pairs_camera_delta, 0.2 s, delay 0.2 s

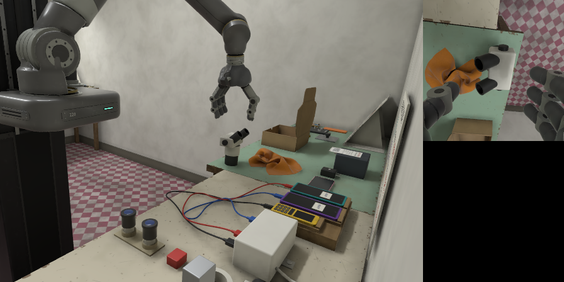R 87 -104 1016, 4 90 44, -86 -19 47, 95, tips 0 -60 176, 30 58 178, 0 59 178, -30 58 178. Camera 1146, 7 -96 -28

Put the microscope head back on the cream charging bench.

position x=-2 y=-7 z=+30 rotation rx=+0.0 ry=-0.5 rz=-0.1 grip=+1 thumb thumb_x=+0 thumb_y=-1 thumb_z=+0 index index_x=+0 index_y=+0 index_z=+0 middle middle_x=+0 middle_y=+0 middle_z=+0 ring ring_x=+0 ring_y=+0 ring_z=+0
